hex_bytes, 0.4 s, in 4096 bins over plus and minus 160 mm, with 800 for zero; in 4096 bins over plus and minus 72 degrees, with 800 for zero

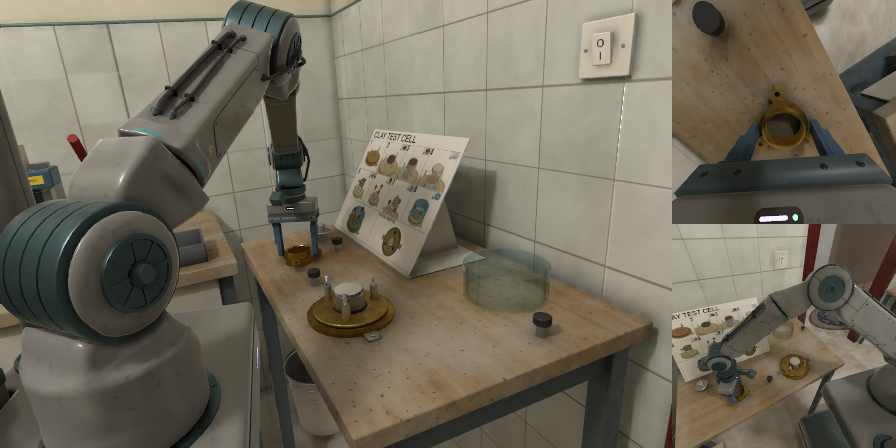R -121 342 932, 0 100 -1, -99 0 15, 72. Base. Camera 372, -3 30 96, 100 9 0

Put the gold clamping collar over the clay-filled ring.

8048007F880080080088E800800800
